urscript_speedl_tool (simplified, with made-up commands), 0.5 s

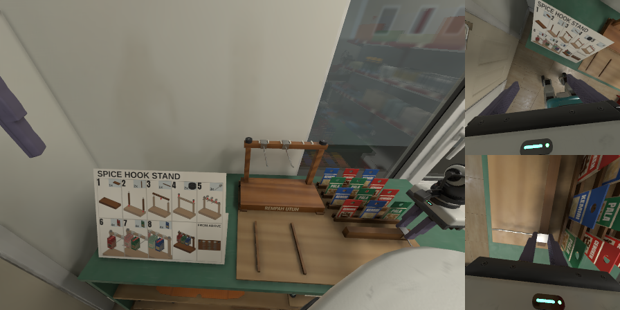R 603 551 311, 0 100 1, 5 -1 100, 28. L -303 107 135, 0 100 0, 87 0 50, 128. Base. Head -30 36. Camera 1386, 0 59 81, 100 0 0

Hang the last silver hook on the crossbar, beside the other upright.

right: speedl(in_tool([0.004, 0.002, -0.083, 0.00, 0.00, 0.00]), a=5)
right: rq_move(220)
left: speedl(in_tool([0.000, 0.000, 0.000, 0.00, 0.00, 0.00]), a=5)
left: rq_move(0)
set_base([0.000, 0.000, 0.000])
set_head([0.00, 0.00])
